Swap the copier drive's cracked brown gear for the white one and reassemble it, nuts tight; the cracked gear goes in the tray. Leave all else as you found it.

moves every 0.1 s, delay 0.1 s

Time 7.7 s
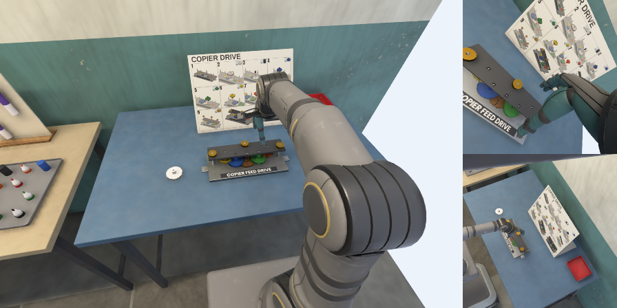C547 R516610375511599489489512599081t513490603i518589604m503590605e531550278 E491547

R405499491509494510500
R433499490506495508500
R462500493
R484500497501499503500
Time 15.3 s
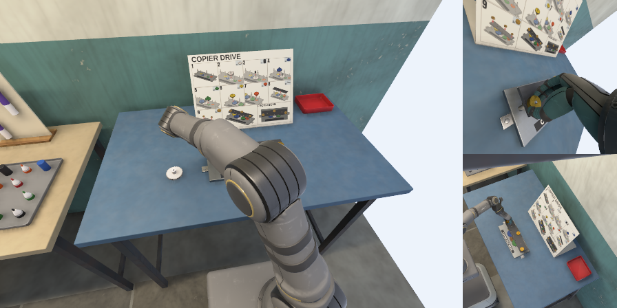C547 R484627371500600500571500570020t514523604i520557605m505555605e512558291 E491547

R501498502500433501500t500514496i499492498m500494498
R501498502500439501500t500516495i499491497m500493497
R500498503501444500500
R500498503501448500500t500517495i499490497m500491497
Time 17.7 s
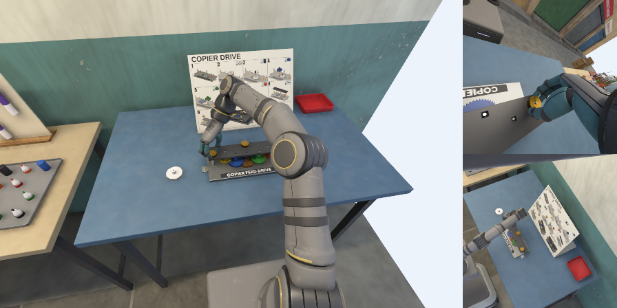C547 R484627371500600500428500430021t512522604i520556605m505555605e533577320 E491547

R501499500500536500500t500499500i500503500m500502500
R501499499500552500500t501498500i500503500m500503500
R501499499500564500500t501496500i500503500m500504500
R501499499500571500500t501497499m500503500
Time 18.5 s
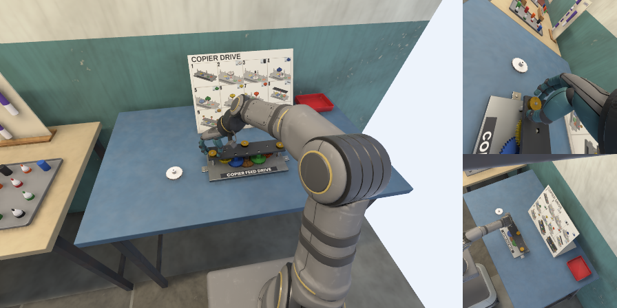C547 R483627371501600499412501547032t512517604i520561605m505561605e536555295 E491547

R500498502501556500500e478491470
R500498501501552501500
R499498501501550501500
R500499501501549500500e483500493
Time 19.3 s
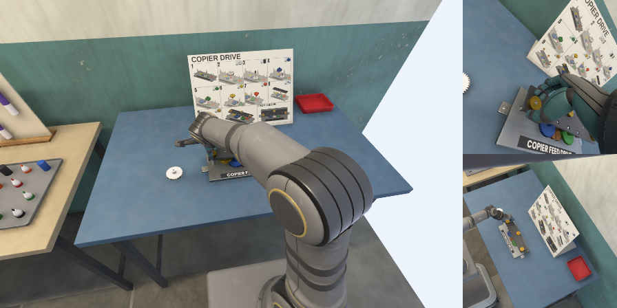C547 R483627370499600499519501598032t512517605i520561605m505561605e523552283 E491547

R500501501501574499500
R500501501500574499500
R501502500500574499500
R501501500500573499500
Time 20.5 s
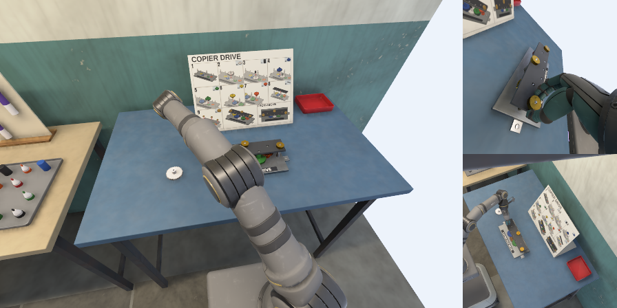C547 R484627371500600500600500491032t512517605i520561605m505561605e500573305 E491547

R501499501501494500500m500495500
R501499500500490500500t500505500i500495500m500495500
R501500500500483500500t500501500i499500500m500499500
R501500500500475500500t501507498i499498499m500497498
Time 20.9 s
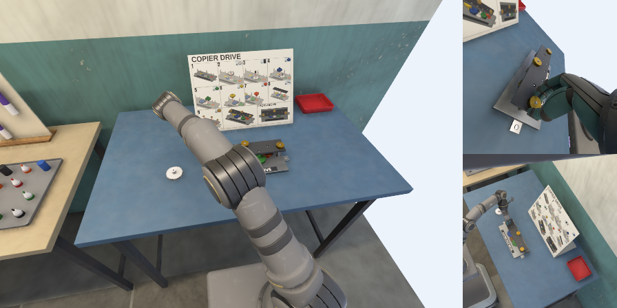C547 R484627371500600500600500499023t512521605i520557605m505556606e501572304 E491547

R501500500500459500500t501513496i499495498m500495497
R501499500500444500500t502517495i499492498m500493497
R501498500500432500500t501516495
R501498500500428500500t501516495i499492498m500493498
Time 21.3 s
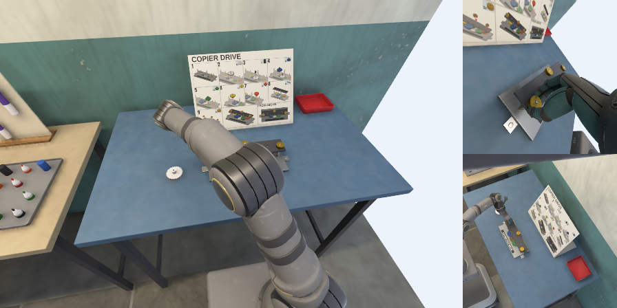C547 R484627371500600500589500545020t513523604i520556605m505555604e505564297 E491547

R502498500500427500500t501517495i499491498m500492498
R502498501500428500500
R501498501500433501500
R501498502500440501500
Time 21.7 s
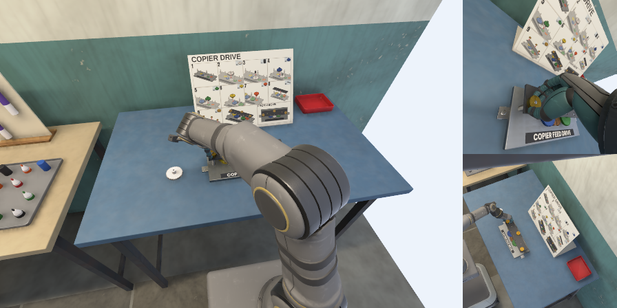C547 R484627371501600499528500596020t513523604i520556605m505555605e519553285 E491547

R500498503500445501500
R500498503501449500500
R500498503501451500500e517501510
R500498502501449500500
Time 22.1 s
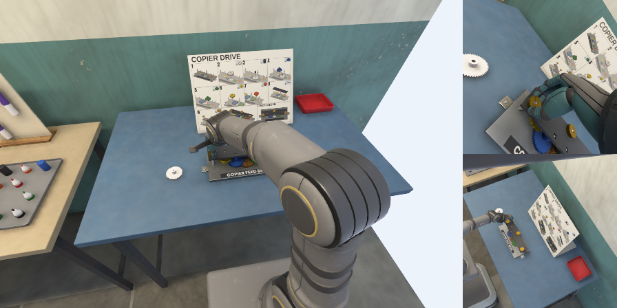C547 R484627371501600499466501594020t513523604i520556605m505555605e526551282 E491547

R500498501500443501500e524507528
R500498501500435501500
R500498500499430502500
R500499500500427502500
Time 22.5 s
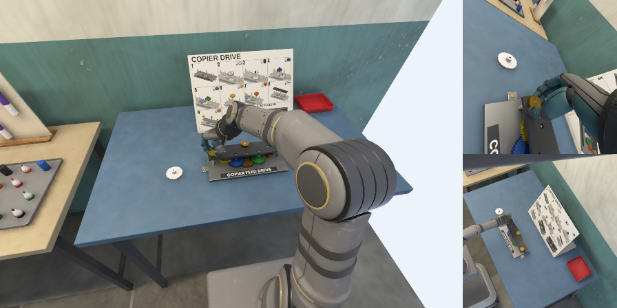C547 R484627371502600500416501554020t513523604i520556605m505555605e533553289 E491547

R501499500499426502500
R501499500500426501500
R501499499500426500500
R501500499500432500500
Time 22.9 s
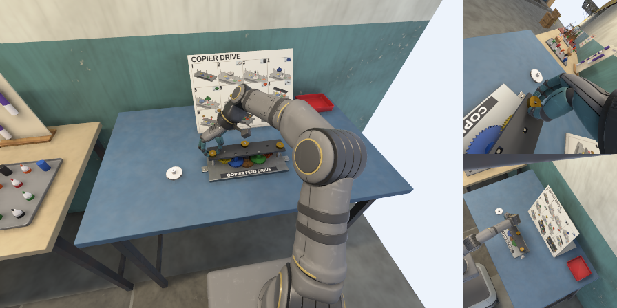C547 R484627371500600501403500474020t513523604i520556605m505555605e538563307 E491547

R501500499499453500500
hold
R501499499500492499500
hold
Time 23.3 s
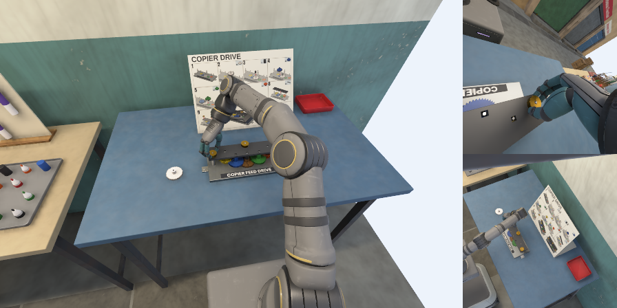C547 R484627371500600500429500430020t512523604i520556605m505555605e533577320 E491547

hold
R501499499500501500500t501517495
R501499499500504500500t500508498i500496499m500496499
R501499499500508500500t500499500i500501500m500501500
R501499500500517500500
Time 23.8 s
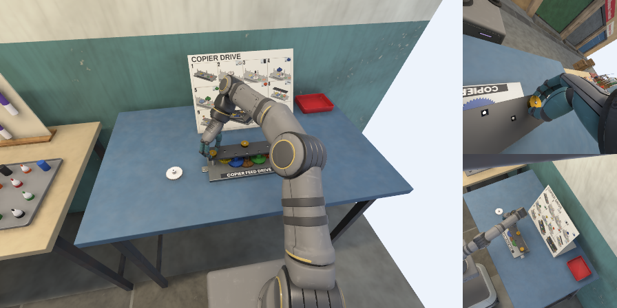C547 R484627371500600500430500429020t512523604i520556605m505555605e532577320 E491547

R502499500500528500500t501499500i500502500m500502500
R502499500500545500500t501499500i500502500m500502500
R502499499500559500500t501497500i500504500m500503500
R501498499500569500500t501495500i500504500m500505500
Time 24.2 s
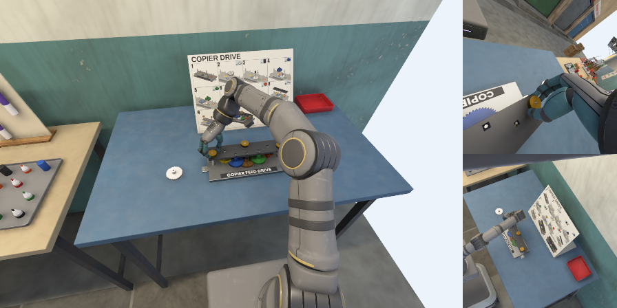C547 R484627371500600500413500451025t512521605i520558605m505557606e536571315 E491547

R500499499500572500500t500496500m500504500
R499499500500573500500t500498500i500501500
R499499501500572500500
R499499502501566501500
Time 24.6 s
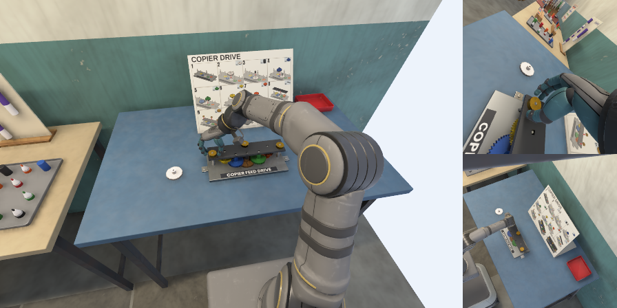C547 R483627371501600500404501528033t512517605i520562605m505562606e537557297 E491547

R500498502501559501500
R500499502501553501500e480494475
R500498501500550500500
R499499501501549500500
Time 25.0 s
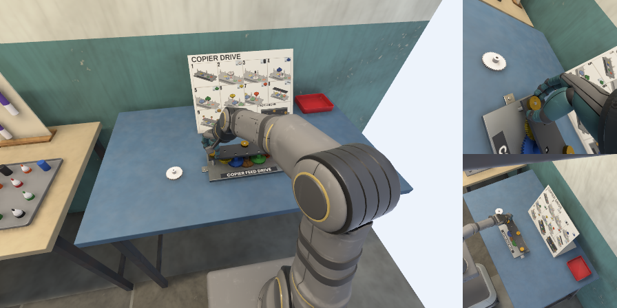C547 R484627371501600499446501584033t512517605i520562605m505562606e530552284 E491547

R500499501501551500500
R501500501501558500500e477504505
R501500501501566500500
R500500500501571499500
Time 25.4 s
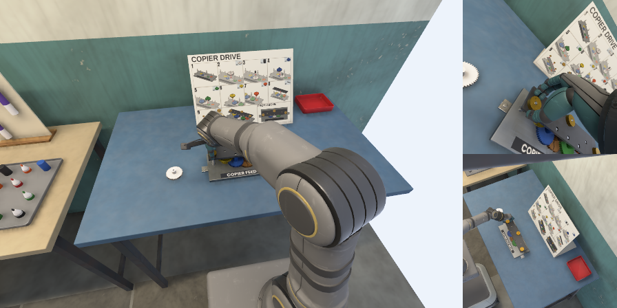C547 R483627371499600499500501600033t512517605i520562605m505562606e525552282 E491547

R500500500501574499500
R501500500500574499500
R501501500500574499500
R501501500499574499500
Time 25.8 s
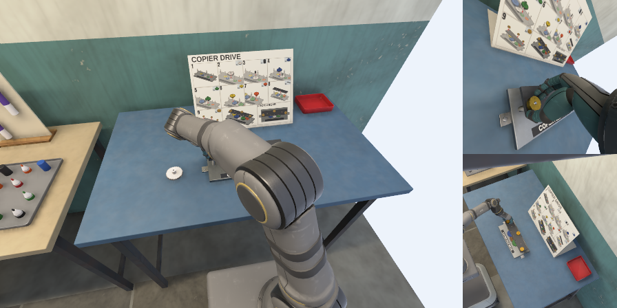C547 R484627371499600500573501569033t512517605i520562605m505562606e512557290 E491547

R500502500499568499500
R501501500499547499500
R501501500500524499500
R501499499500508500500
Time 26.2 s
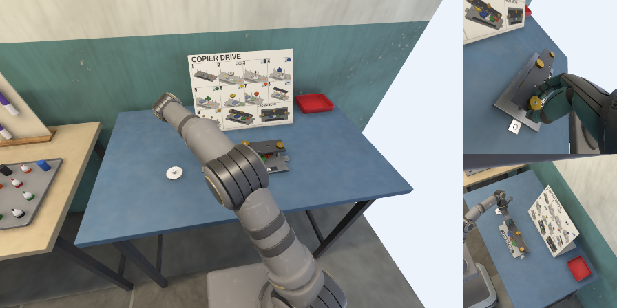C547 R484627371500600500600500498033t512517605i520562605m505562606e501572303 E491547

hold
R501499500
Rt500502500i500499500m500499500
R501500501500499500500t500506500i500495500m500494500
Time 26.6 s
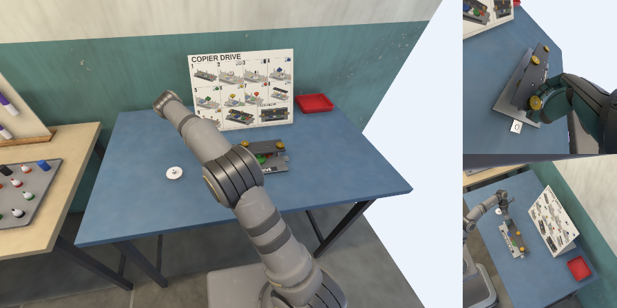C547 R484627371500600500600500491033t512517605i520562605m505562606e500573305 E491547

R501500501500498500500i500495500
R501500500500495500500t500505500i500495500m500494500
R501499500500492500500t500501500i500499500m500499500
R501499500500486500500t501506499i500498500m500498499
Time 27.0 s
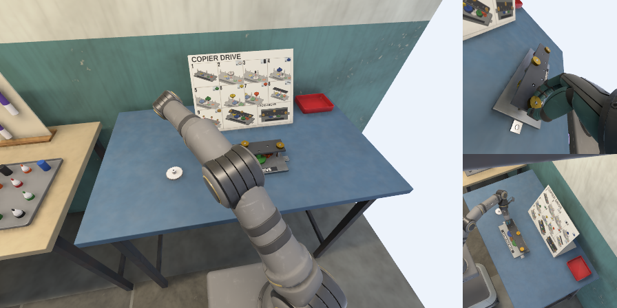C547 R484627371500600500600500494023t512521605i520557605m505556606e500573305 E491547

R501499500500479500500t501512497i499495499m500495498
R501499500500465501500t502517495i499492498m500493497
R501499500500449501500t501516495m500493497
R501499500500436501500t501517495i499490497m500491497
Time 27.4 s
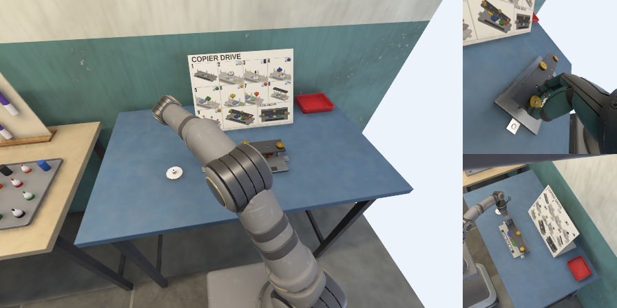C547 R484627371500600500598500521020t513523604i520556605m505555605e502568300 E491547

R501499500500429500500t501517495
R501498500500427500500t501519494
R501498500500427500500
R501498501500431500500
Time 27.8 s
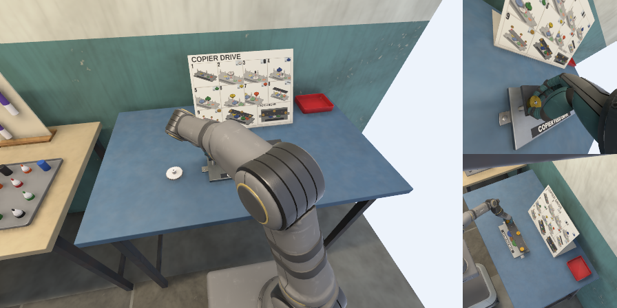C547 R484627371500600499553501584020t513523604i520555605m506555605e514556288 E491547

R501498502501438501500
R501498502501444501500
R500498502501448501500
R500498503501450500500e517500507
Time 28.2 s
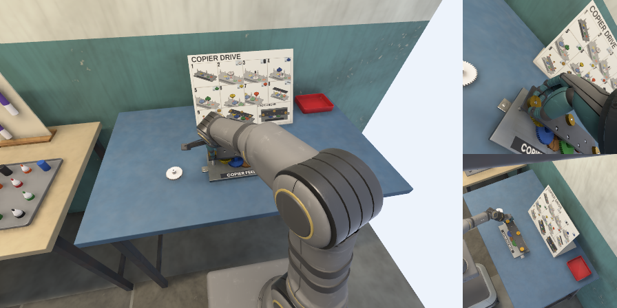C547 R484627371500600499485501599019t513523604i520556605m506555605e525552281 E491547

R500498503500451500500
R500498502500446501500e522506524
R500498501500439501500
R500498500500432502500
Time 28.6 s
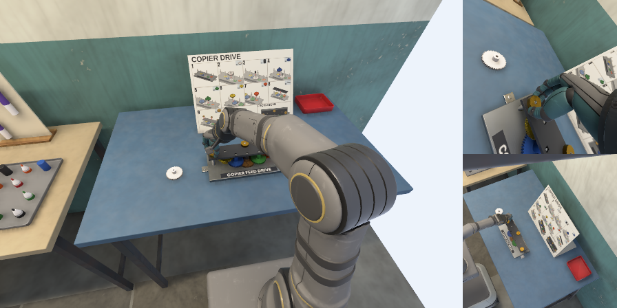C547 R484627371502600499433502575019t513523604i520556605m506555605e530552285 E491547

R500498500500428502500
R501499500499426502500
R501499500499426501500
R501499500500426501500
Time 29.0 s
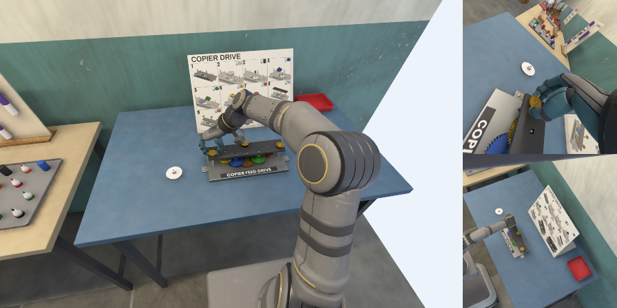C547 R484627371501600500400500503020t512523604i520556605m506555605e537558300 E491547

R501499499500427501500
R501499499500444500500
R501500499499467500500
hold
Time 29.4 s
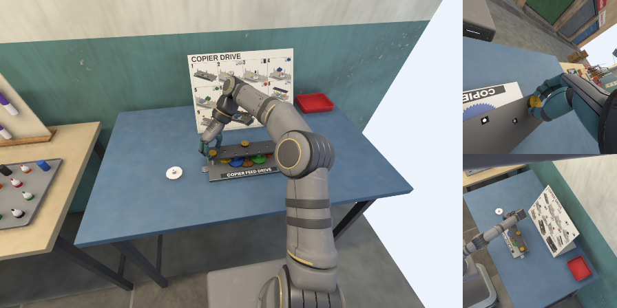C547 R484627371499600500425500434019t512523604i520556605m506555605e534574318 E491547

R501499499500497500500
hold
R501499499
Rt503518494i498490497
Rt502512497i499494498m500494498
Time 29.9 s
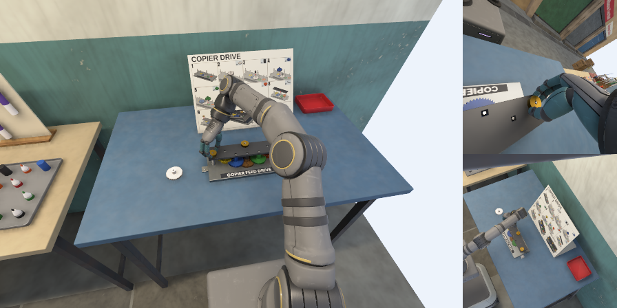C547 R484627371500600500429500429019t512523604i520556605m506555605e532577320 E491547

R501499499500504500500t500503500i500498500m500499500
R501499500500509500500t500499500i500501500m500501500
R501499500500519500500t500499500i500502500m500502500
R502499500500531500500t500499500i500502500m500502500
R502499499500548500500t500498500i500503500m500502500
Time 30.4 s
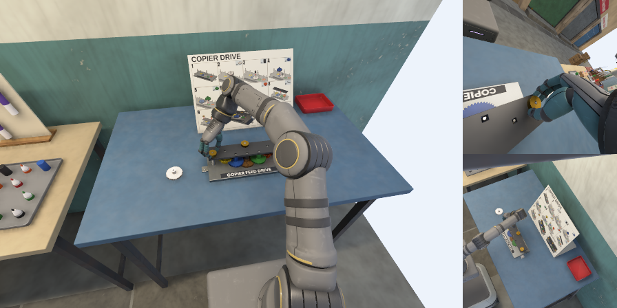C547 R484627371500600500421500438024t511521605i520557605m506557606e534575319 E491547

R502498499500561500500t501495500i500504500m500505500
R501498499499570500500
R500498500499573500500t501498500
R499499501500574500500
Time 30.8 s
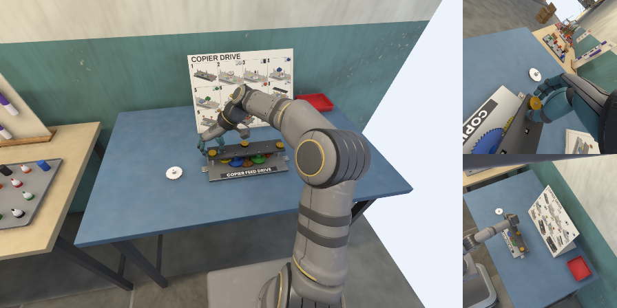C547 R484627371500600500400500501032t512517605i520561605m506561606e538562306 E491547

R499499502500571500500
R499499502501564500500
R499499502501557500500
R499499501501552500500e480494476
